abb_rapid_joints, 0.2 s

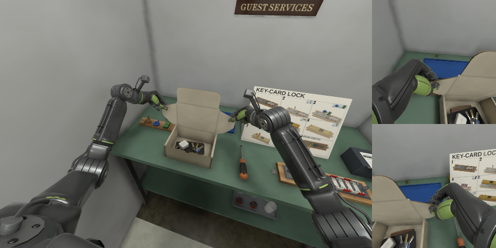R joints 52 15 -39 90 28 -69 74, 636 -16 1054, 21 64 -74, 95 -30 1, 0, tips 15 39 124, 23 52 124, 6 54 126, -10 40 62, -21 40 56. L joints 41 32 -3 82 52 -73 34, 634 308 1053, 21 -63 -74, -95 -31 -1, 0, tips 15 -37 124, 21 -50 125, 4 -54 125, -12 -56 122, -28 -50 109. Torso joints 476. Base. Head 18 41. Camera 105 28 1453, 72 23 -66, 31 -95 0
T_ROB_R: MoveAbsJ [51.5,15.2,-38.5,89.6,28.1,-68.9,74.4], vmax, fine, tool0;
T_ROB_R: g_MoveTo 0.0;
T_ROB_R: Set_thumb [14.9,38.6,123.7];
T_ROB_R: Set_index [23.2,52.4,124.3];
T_ROB_R: Set_middle [6.0,54.3,125.7];
T_ROB_R: Set_ring [-9.7,40.2,62.0];
T_ROB_R: Set_little [-20.9,39.8,55.8];
T_ROB_L: MoveAbsJ [41.1,32.2,-2.7,82.2,52.3,-73.1,33.6], vmax, fine, tool0;
T_ROB_L: g_MoveTo 0.0;
T_ROB_L: Set_thumb [14.9,-37.1,124.2];
T_ROB_L: Set_index [20.6,-50.3,124.6];
T_ROB_L: Set_middle [3.8,-53.6,124.9];
T_ROB_L: Set_ring [-12.5,-56.0,122.4];
T_ROB_L: Set_little [-28.0,-50.3,109.5];
Set_torso [476.2];
Set_base [0.0,0.0,0.0];
Set_head [18.1,41.0];

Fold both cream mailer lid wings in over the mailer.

T_ROB_R: Set_thumb [16.0,45.3,121.4];
T_ROB_R: Set_index [22.9,51.1,123.8];
T_ROB_R: Set_middle [5.6,49.2,123.5];
T_ROB_R: Set_ring [-9.7,40.2,58.5];
T_ROB_R: Set_little [-20.9,40.0,53.4];
T_ROB_L: MoveAbsJ [41.1,32.2,-2.7,82.2,52.2,-73.1,33.8], vmax, fine, tool0;
T_ROB_L: Set_thumb [15.9,-48.1,120.3];
T_ROB_L: Set_index [20.2,-46.1,122.7];
T_ROB_L: Set_middle [3.9,-51.2,123.8];
T_ROB_L: Set_ring [-12.5,-53.2,121.2];
T_ROB_L: Set_little [-27.7,-51.0,109.4];
Set_base [0.1,0.1,0.0];
Set_head [17.9,41.0];
